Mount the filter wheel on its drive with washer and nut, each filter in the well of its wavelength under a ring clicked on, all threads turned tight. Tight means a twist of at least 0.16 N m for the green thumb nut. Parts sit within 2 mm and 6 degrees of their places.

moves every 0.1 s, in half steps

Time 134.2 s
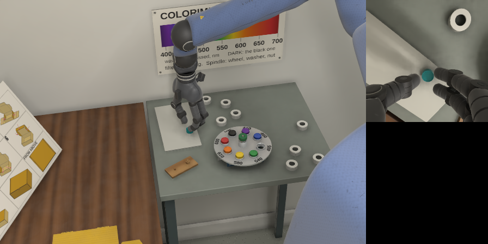C540 R488797605500600500571499430022t500477677i515521678m485522678e589667595

hold
hold
R499510496e490506498
R497522497
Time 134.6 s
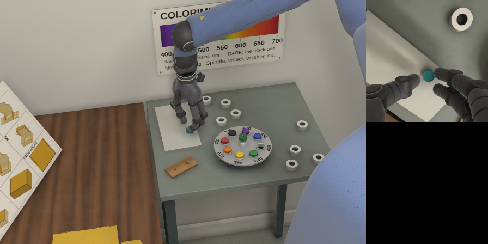C540 R488798605500600500571500430022t500477677i515521678m485522678e589667595

R497526497
R500522497
R500512497
hold
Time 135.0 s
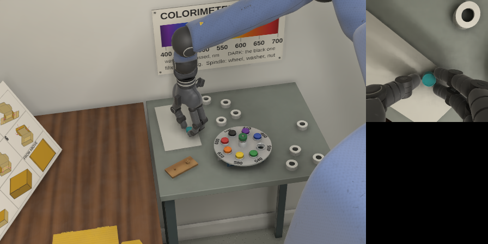C540 R488802605499600500571500430021t500478677i515521678m485522678e588669595

Rt500499500
hold
Rt500504500i500497500m500496500
Ri500496500
Rt500505500m500496500
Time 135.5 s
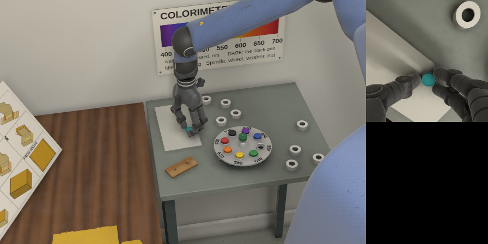C540 R488802605499600500571501430018t500479677i515519678m485519678e588669595

Rt500505500i500496500m500496500
Rt500501499i500496500m500496500
Rt500501499i500501500m500495500
Rt500505498i500499499m500499499
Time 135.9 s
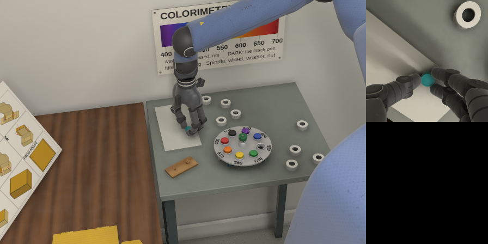C540 R488802605499600500571501430015t500478677i515516678m485516678e588669595

Rt500509498i500498499m500498499
R501500499t500511496i500495498m500497498
R503488497t500510497m500496498
R506474495t500508497i500494498m500495498
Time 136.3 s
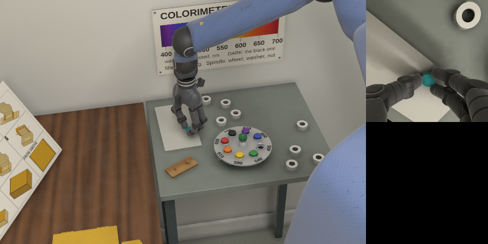C540 R488802605499600500571501430013t500482676i515517678m485516678e588669595

R519464485
R539462471t500507498
R565458455
R584452443499500499500
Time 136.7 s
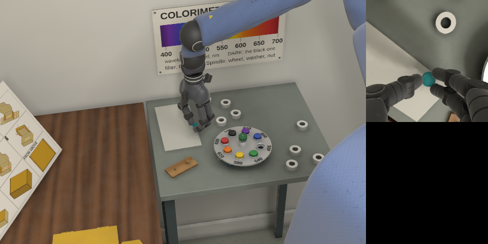C540 R496794600499600501571501430013t500481676i515517678m485516678e597663597

R597450436e585458508
R600448434
R598448432
R598450432
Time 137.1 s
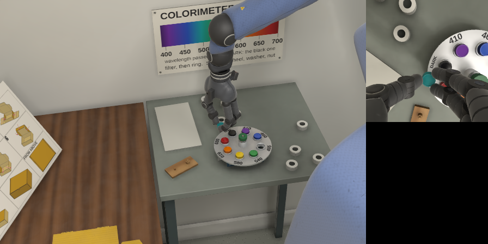C540 R516784587499600501571501430013t500482677i515517678m485516678e617654598

R601464432e586474498
R603482431e584482498
R594512436
R578536449
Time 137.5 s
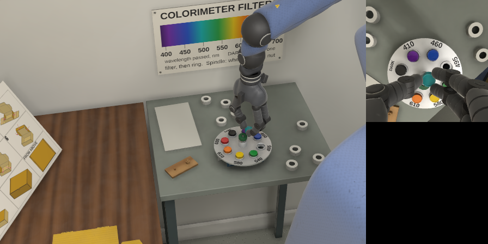C540 R537780574499600501571501430013t500482677i515517678m485516678e634650598

R549548468
R520544484
R504526493
hold
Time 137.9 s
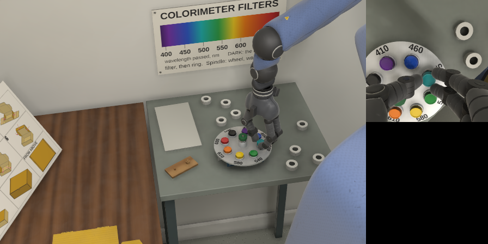C540 R544789570500600500571500430013t500482677i515517678m485516678e636656600

hold
hold
R499498496
R499500496
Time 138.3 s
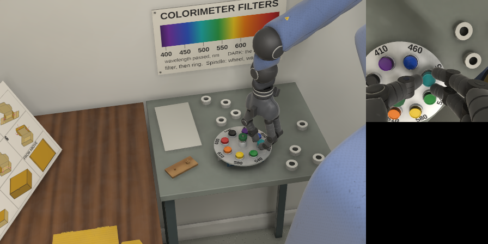C540 R544789570500600500571500430013t500482677i515517678m485516678e637656600

R499502496
R500502497
R500502497
hold
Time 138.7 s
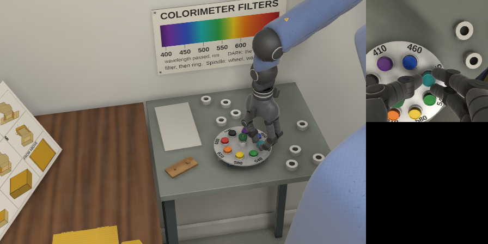C540 R544790569500600500571500430013t500482677i515517678m485516678e636657601

hold
hold
R499498496500498500500t500503499i500497499m500497499
Rt500499500i500499500m500499500
Rt500499500i500502500m500502500
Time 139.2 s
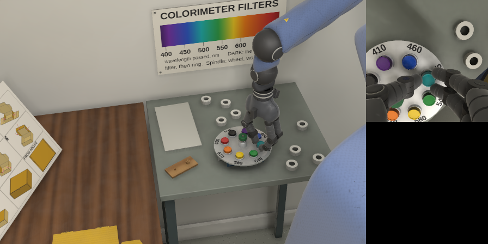C540 R544790569500600499572500430015t500480677i515517678m485517678e636657601

R499498499t500498500i500503500m500503500
Rt500498500i500503500m500504500
R499496499i500502500
R500484497t500498500e503488494
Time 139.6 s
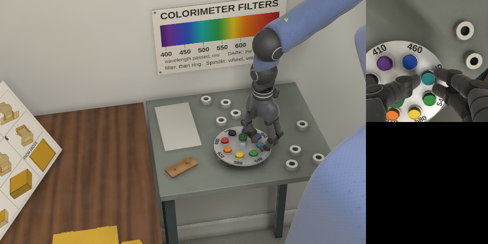C540 R544790569500600499572500430020t500478677i515520678m485520678e636657601

R504472496i500501500m500501500
R523474492503502500500
R550486489
R583500486500500500500
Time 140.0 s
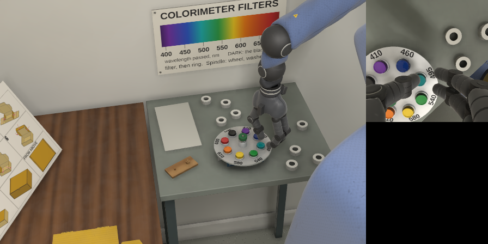C540 R551786568500600501571501430022t500477677i515521678m485521678e642653599

R605510483e601516496
R617520481e609522493
R617526478e612528491
R610530479e608536489
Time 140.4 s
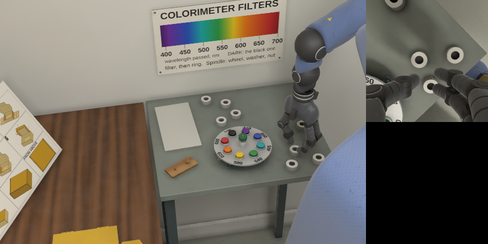C540 R575791565499600500571501430022t500477677i515521678m485521678e664657598

R598530482e598538487
R573528487e574532491
R546522490e545524493
R520512492e523516498
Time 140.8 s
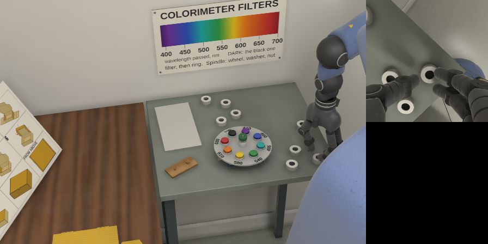C540 R589797563499600500571500430022t500477677i515521678m485521678e679663596

R504502496
hold
hold
Rt500494499i500507500m500507500
R500498497500498500500
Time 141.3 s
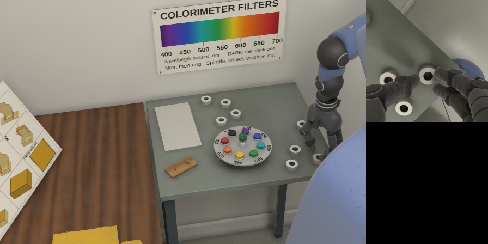C540 R589797563500600500571500430025t500475677i515523678m485522678e680664596

Rt500495500
R497500497500502500500
R497510497
R497520497
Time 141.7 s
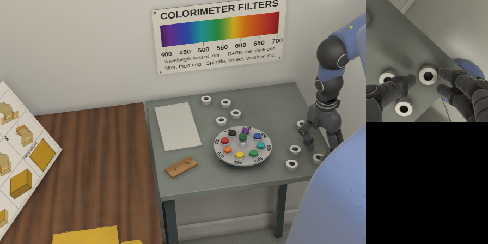C540 R589798563500600500571500430035t500471677i515528678m485528678e680665597

R499526499
R499522499
R500514497
hold
